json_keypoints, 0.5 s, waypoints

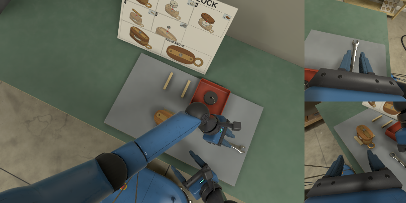R 332 -49 108, 36 72 -60, 89 -45 0, 72. L 478 -168 79, 2 -70 -71, -100 -2 0, 27. Base. Camera 279 55 950, 23 10 -97, 44 -90 1
{"right": {"points": [288.4, -134.4, 179.9, 290.6, -28.0, 107.9, 372.5, -69.1, 108.1]}, "left": {"points": [476.1, -83.8, 164.5, 454.8, -168.9, 79.3, 501.7, -167.7, 79.4]}, "base": [0.0, 0.0, 0.000]}

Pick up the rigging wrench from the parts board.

{"right": {"points": [288.4, -134.3, 179.9, 290.6, -27.9, 108.0, 372.5, -69.0, 108.1]}, "left": {"points": [476.2, -83.2, 122.4, 455.6, -168.4, 37.1, 502.5, -166.8, 37.2]}, "base": [0.0, 0.1, 0.000]}
